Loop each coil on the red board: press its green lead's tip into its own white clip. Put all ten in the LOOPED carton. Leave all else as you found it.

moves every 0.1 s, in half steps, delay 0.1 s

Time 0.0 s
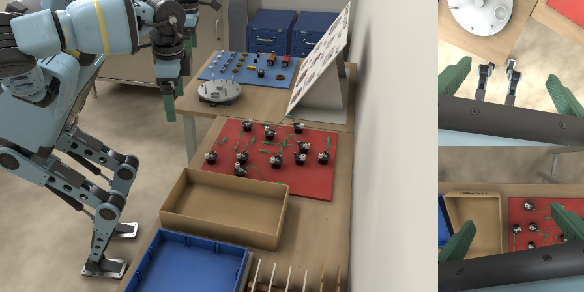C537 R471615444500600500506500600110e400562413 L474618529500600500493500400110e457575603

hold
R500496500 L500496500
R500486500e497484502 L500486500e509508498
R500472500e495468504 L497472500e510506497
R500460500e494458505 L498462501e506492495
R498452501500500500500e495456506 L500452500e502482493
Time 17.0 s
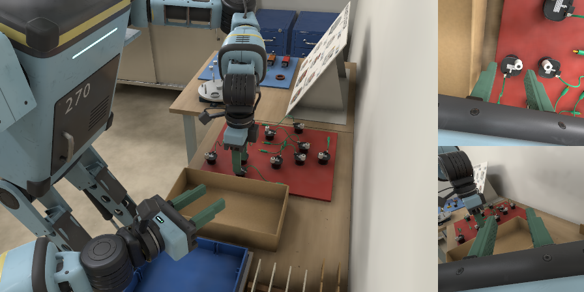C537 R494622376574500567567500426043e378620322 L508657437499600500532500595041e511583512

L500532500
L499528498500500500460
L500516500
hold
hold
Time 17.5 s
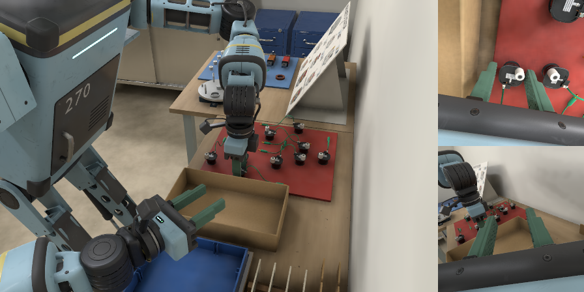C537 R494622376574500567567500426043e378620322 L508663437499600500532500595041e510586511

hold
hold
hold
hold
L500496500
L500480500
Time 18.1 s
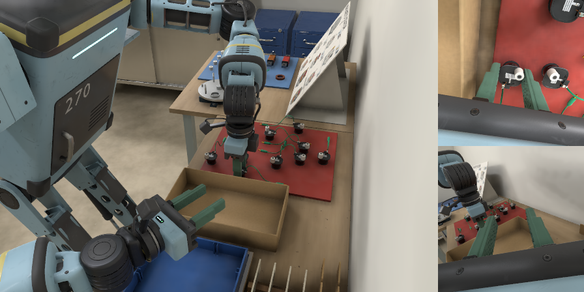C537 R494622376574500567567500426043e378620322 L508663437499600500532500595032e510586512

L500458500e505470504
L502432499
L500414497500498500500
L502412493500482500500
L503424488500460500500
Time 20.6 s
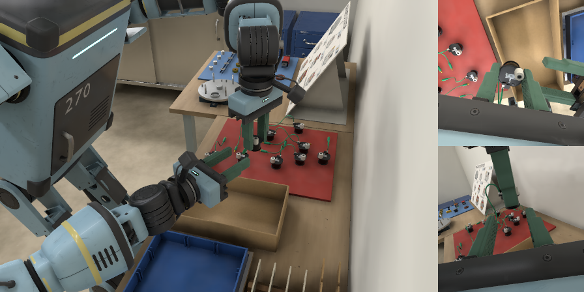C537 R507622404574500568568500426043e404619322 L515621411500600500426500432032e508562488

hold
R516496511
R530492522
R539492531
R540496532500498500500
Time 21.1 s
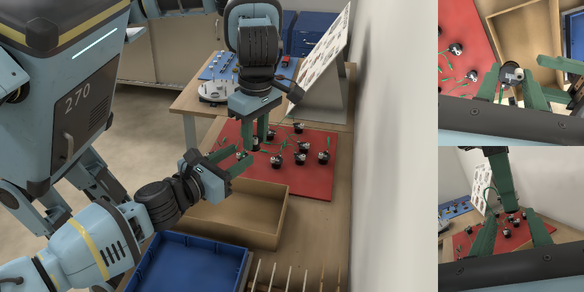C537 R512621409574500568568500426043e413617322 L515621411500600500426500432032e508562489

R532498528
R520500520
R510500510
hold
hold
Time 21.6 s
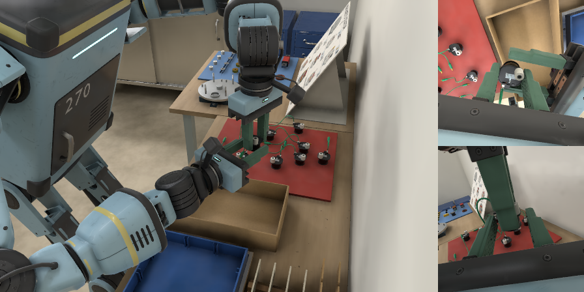C537 R517621413573500568568500427043e420616325 L515621411500600500426500433032e508562489

R500500500500500500460
R500500500500500500460
R500500500500500500462
hold
hold
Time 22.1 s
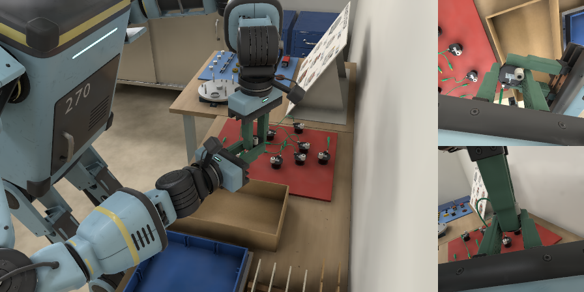C537 R517621413573500568568500427025e420616325 L515621411500600500426500433032e508562489

hold
L500500500500500500513
hold
hold
hold
L500490500
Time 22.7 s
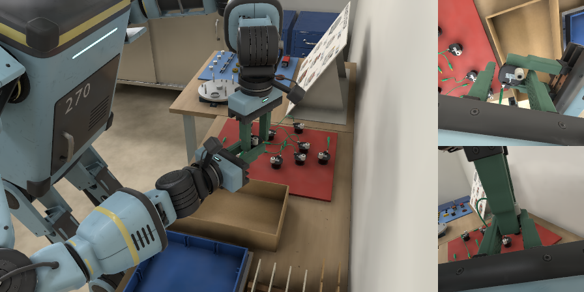C537 R517621413573500568568500427025e420616325 L515621411500600500426500433045e508562489

L497472502
L490464513496502498500
L480470526491504492500
L469484539485508487500e510482568
L461500548481510485500e509488584
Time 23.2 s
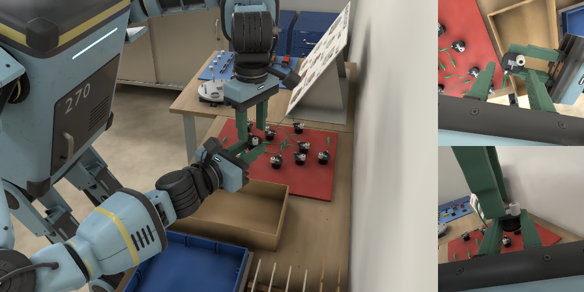C537 R517621413573500568568500427025e420616325 L511614415504600495425500434045e509558498

L467524543479512483481e508506579
L482548526481512485500e507524558
L496560511484510489500e506532541
L504552502488506491500
L504536499494504495500
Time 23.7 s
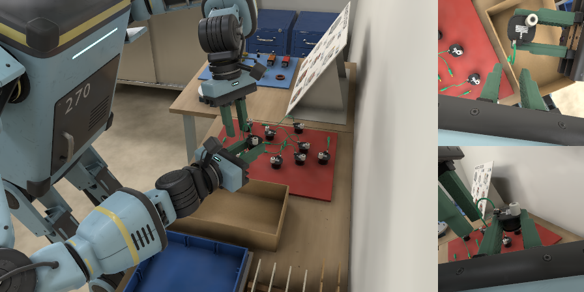C537 R517621413573500568568500427025e420616325 L506625423516596476418499442026e511563512

L502514499
hold
L500500500
hold
L502508499499500498500
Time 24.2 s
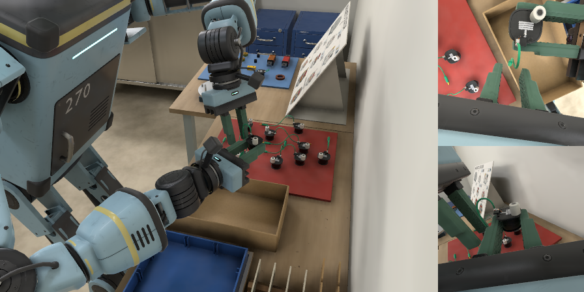C537 R517621413573500568568500427025e420616325 L507627423517595475418499443026e511564512

L503520498
L505528496
L506526495
L504522495
L504522495
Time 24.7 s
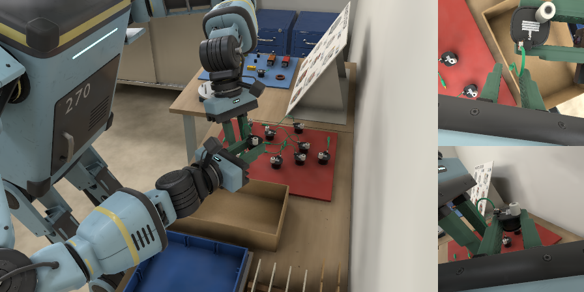C537 R517621413573500568568500427025e420616325 L508633422517595474418500443026e511568511

L504518495
hold
hold
L500500500500498500474
hold
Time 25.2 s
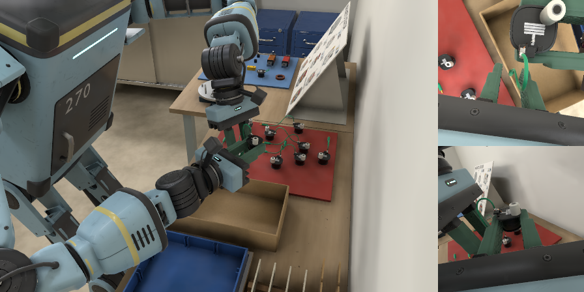C537 R517621413573500568568500427025e420616325 L508636421517595474418500443024e511569510

hold
hold
hold
hold
L497482500496496495500
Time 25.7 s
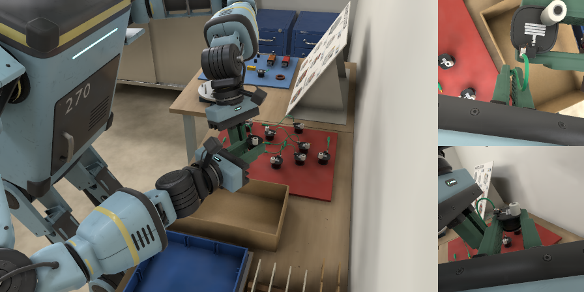C537 R517621413573500568568500427025e420616325 L508635421518595474418500442006e511570510

L496460498494490492500
R500498500 L495436496489482489500e496460505
L494420495486478485500
L492410493485476484500
L495414491483474485500
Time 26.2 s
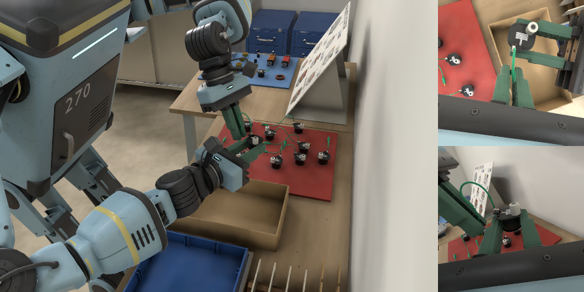C537 R517621413573500568568500427025e420616325 L507616420535588468431502428006e510560511

L508432478483476485500
L523452464485478484500e494474466
L533476457487480487500e494484456
L536492455489484489500
L527508466492490493500
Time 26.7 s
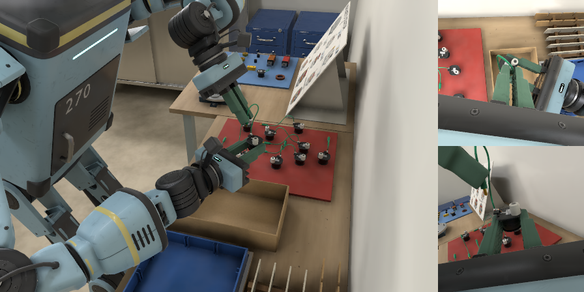C537 R518621413573500568568500427025e420616325 L513607410551579466445499416006e509555503

L515518483496494495500
L506510495
hold
hold
hold
L502506499498500501500
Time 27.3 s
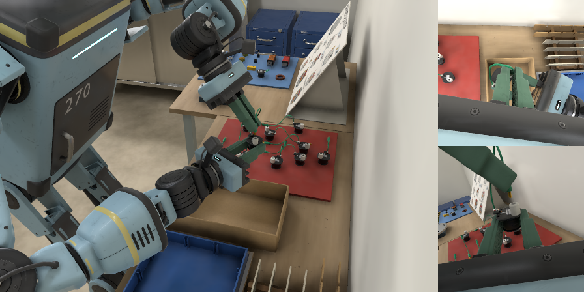C537 R518621413573500568568500427025e420616325 L515609409553577466447499415006e509556501

L503512498497500500500
L502514499
L500512500
L500520500
L500530500
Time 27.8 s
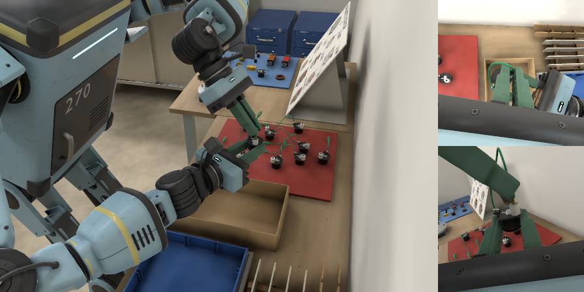C537 R517622413573500568568500427025e420616325 L515612408554577465447498415006e510559501

L498536501
L498542501
R501484502499500496500 L500538503
L500526503
L500514503
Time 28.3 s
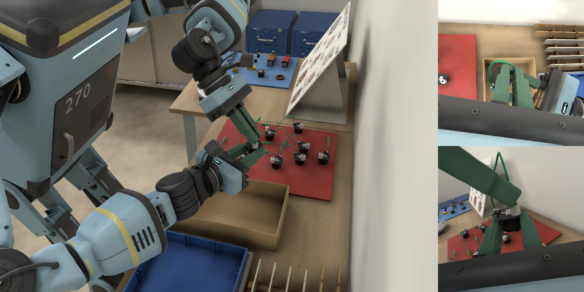C537 R517623413573502568568501427025e420615324 L515615408555575463447498415006e510561500

L500504503e499492498
L500494503e498488501
L498486501e498488501
L498490501e500494503
Le499496498
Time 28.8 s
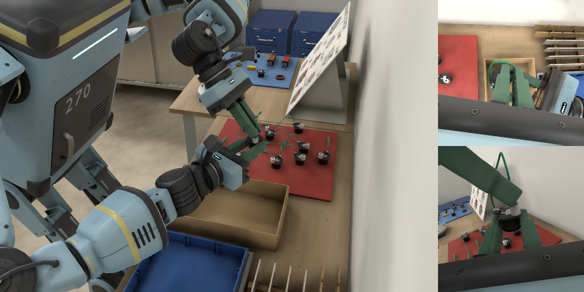C537 R518620413573499568568499427025e420615324 L515612408554577465447498415006e510559501

R499510498
hold
R499508498500500503518
hold
hold
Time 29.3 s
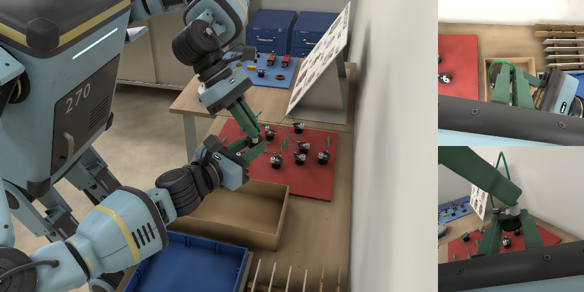C537 R518620413573500568568500427043e420614324 L515612408553577465447498415006e509558501

hold
hold
R490502490
R477502477
R459502456
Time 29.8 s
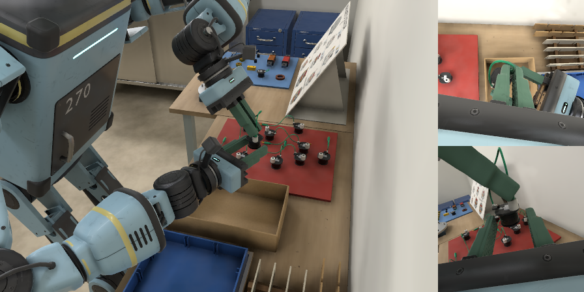C537 R515621411573501568568500427043e417615323 L515612408553577465447498415006e509558501

R444500437502502499500
R442502418 L500508490500502500500
R445504406e388522498 L501520479
R451504404e400508499 L503536462502504499500
R456502407e414502500 L506550445500508497500
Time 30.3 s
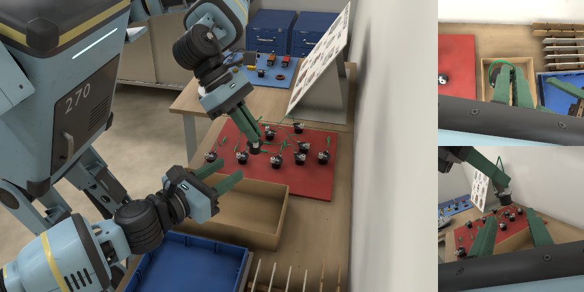C537 R499622386573500568568500427043e389620321 L515617402553577464445499417006e509561496

R463504423e434498503 L506566435499510498500
R473502442500502500500e454496503 L506578430500510500500
R486500468e474498502 L506590440502508499500
R496502488e491500502 L508602458
L510596477499502498500
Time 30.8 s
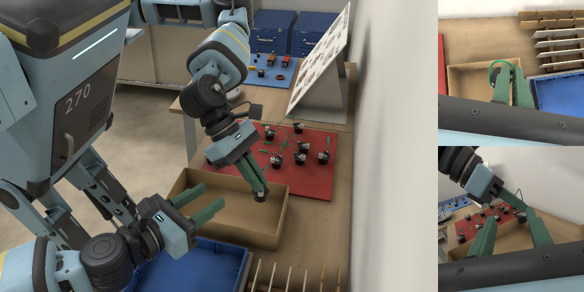C537 R494622376574500567567500426043e378619321 L517638388551577461440500420006e506575482

L508586491
L506568498e494538492
L504546499
L502532499
L500526500500500500510
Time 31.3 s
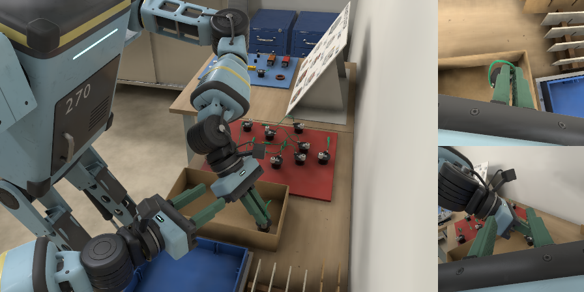C537 R494622376574500567567500426043e378619321 L519655386551576461439500420006e504586479

R500500500 L498520501
hold
hold
hold
hold
L491484507
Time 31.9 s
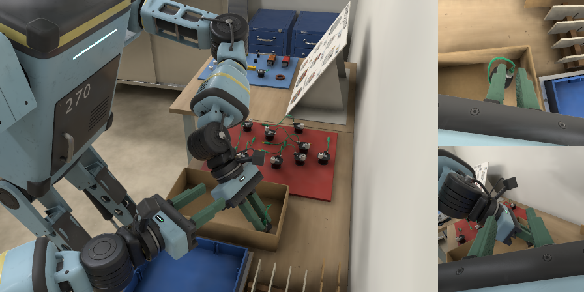C537 R494622376574500567567500426043e378619321 L518657386551576460439499421016e504587479

L479466516
L471454525501502502500e513464523
L472448532502506503525e516456531
L479448541509520508500e519448548
L490456556517534512500e521444567
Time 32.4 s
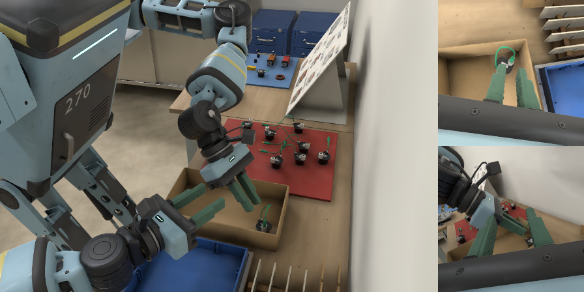C537 R494622376574500567567500426043e378619321 L512644395544580459431501428039e508578487

L498466572523546513500e518440582
L497482588528552514500e512444584
L496494596531556511500
L495504602535556509500
L495506605536556508500
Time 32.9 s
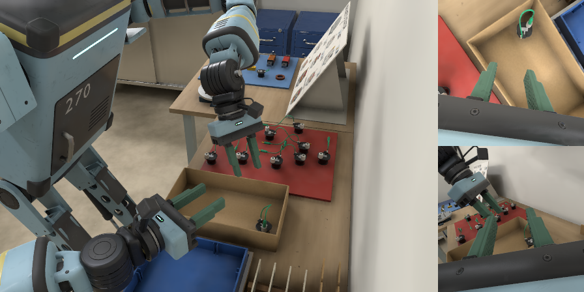C537 R494622376574500567567500426043e378619321 L511641421517594469405508470041e511564508

L495506605535556509500
L496508606535556509500e493480550
L497510604536556508500
L498520592532550506500
L497536575526540508500
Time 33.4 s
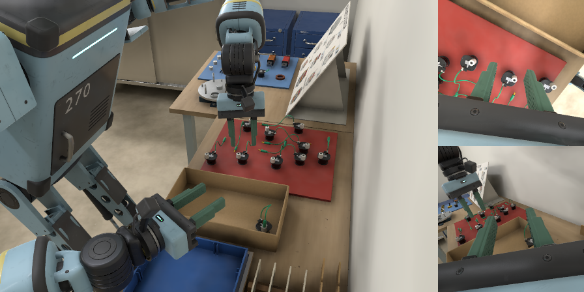C537 R494622376574500567567500426043e378619321 L510643445502600492402504517041e510560522

L498544550516526505500
L500542523508512501500
L500528507
hold
L500500500500500500500
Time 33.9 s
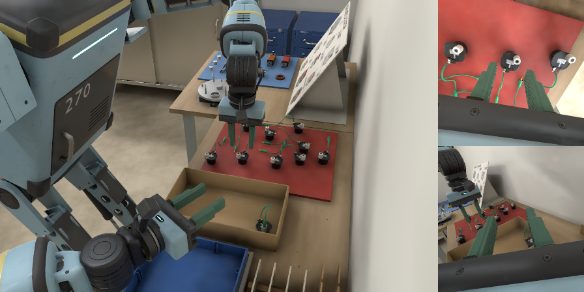C537 R494622376574500567567500426043e378619321 L510652452499600500405500530041e510564523

hold
L500502500
L500514500e501498492
L500528500502502499500e503508490
L501534502e503518488
L500534500
L500534500
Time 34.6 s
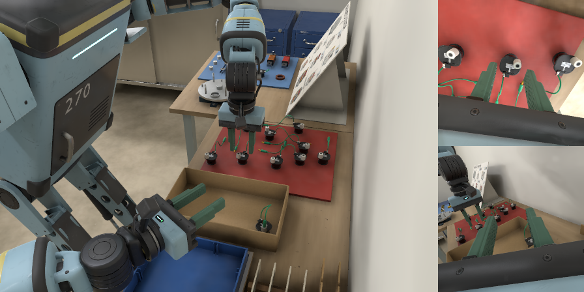C537 R494622376574500567567500426043e378619321 L510658452500600501405500530041e511567520

L500532500500500500460
L500520500
hold
hold
L500502500
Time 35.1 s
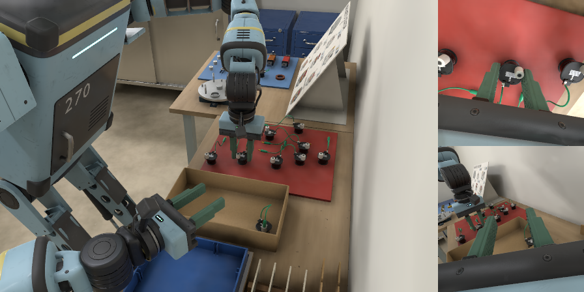C537 R494622376574500567567500426043e378619321 L510662452500600501405500530032e511570519

L500488500
L500466500
L502438499
L499420498e494452515
L501410492500494500500e492446506
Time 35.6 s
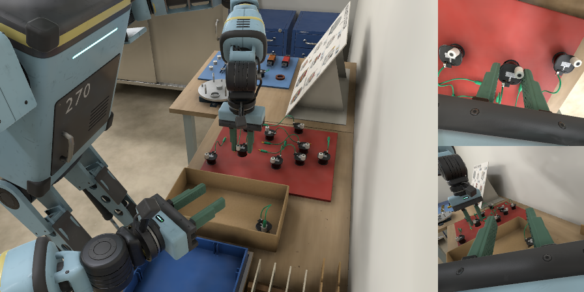C537 R494622376574500567567500426043e378619321 L510651452500600500405500530032e510563522

L503408480500484500500e492448499
L505418458500468500500e495456474
R501502502 L507436437500454500500e499470450
R508500517 L507452421500444500500e499476430
R518498537 L511462413498436501500e496478420
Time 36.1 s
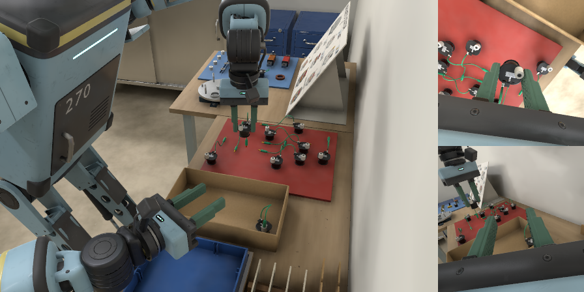C537 R494622377574500567567500426043e379620321 L511631439500600501400500497032e509553512

R530498562 L512466410498434501500
R541500582 L510472414500436500500
R544494590 L509470420499440498500
R542498587 L507476431499448498500
R533500568 L507480447499460498500
